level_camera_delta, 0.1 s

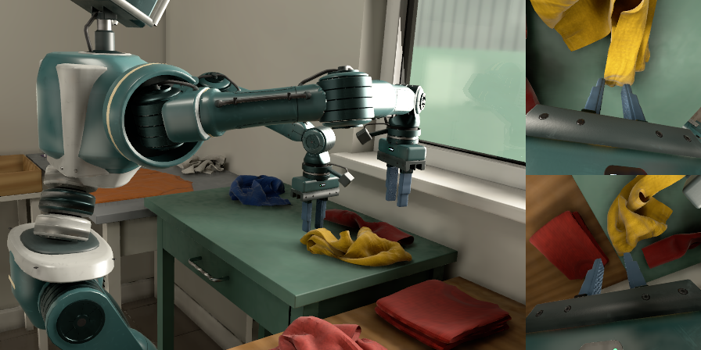R 298 317 1135, 1 100 0, -33 0 94, 34. L 138 428 1259, 0 100 1, -82 0 -57, 28. Base. Camera 1291, 1 24 97, 100 -4 0

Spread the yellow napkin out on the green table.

R500500500 L500514500500500500500
